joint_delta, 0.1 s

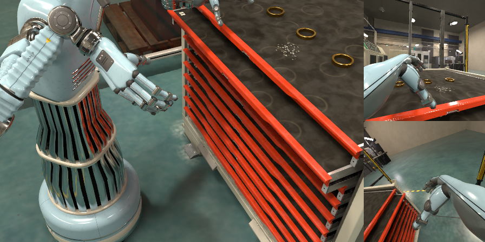R joints 41 83 14 130 71 -90 118, 520 -263 1141, 42 71 -56, 74 -63 -24, 108, tips 16 23 126, 25 155 127, 7 155 127, -11 156 122, -28 156 103. L joints -30 106 24 136 -9 -60 153, 552 345 1040, 72 -32 -61, -66 -58 -48, 108, tips 16 -23 126, 25 -155 127, 6 -155 127, -11 -156 122, -28 -156 103. Torso joints 292. Camera 862 -970 1700, -28 70 -66, 93 36 -1

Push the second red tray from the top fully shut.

R499500501501500499501500 L481440467499348544500500i500500500
